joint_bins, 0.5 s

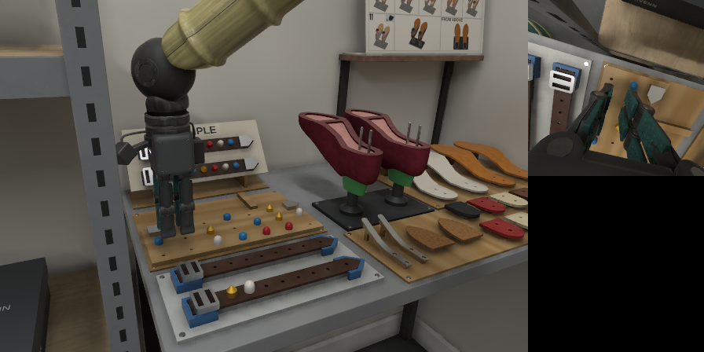R joints 122 -2 36 77 -36 -56 137, 832 96 49, -1 0 -100, 100 -4 -1, 21. Torso joints 524. Camera 291 218 325, 83 -43 -35, -45 -89 2

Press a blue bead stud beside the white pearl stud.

115 122 126 111 128 126 124 48 128
